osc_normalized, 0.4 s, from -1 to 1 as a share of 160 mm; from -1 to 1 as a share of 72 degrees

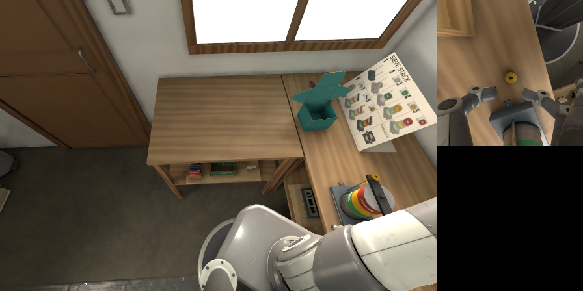R 279 -287 51, -1 1 -100, -13 99 1, 45, tips 0 -35 158, 30 124 157, 0 33 160, -30 124 158. Base. Camera -4 189 875, 41 24 -88, 51 -86 0

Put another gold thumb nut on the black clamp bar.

[-0.040, 0.001, -0.103, 0.002, -0.001, -0.050, 0.41, 0.000, 0.000, 0.000, 0.000, 0.000, 0.000, 0.000, 0.000, 0.000, 0.000, 0.000, 0.000, 0.000, 0.000, 0.000]
